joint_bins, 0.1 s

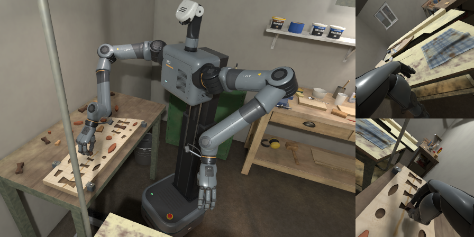R joints 69 55 -108 100 20 -27 83, 576 -106 913, 0 0 -100, 89 46 0, 9, tips 17 33 123, 25 59 124, 6 58 124, -13 42 57. L joints 62 120 -103 134 -147 53 -67, 322 456 984, 1 0 -100, -60 -80 0, 96, tips 17 13 122, 29 -106 123, 6 -107 125, -18 -107 121. Torso joints 795. Base. Camera 832 808 1725, -57 -62 -54, -77 63 11

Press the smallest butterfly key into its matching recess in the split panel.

125 125 129 123 126 132 126 0 128 128 128 128 128 128 128 128 128 128 128 128 128 128 128 128 128 128 128 255 128 128 128 128 128 128 128 128 128 128 128 128 128 128 128 128
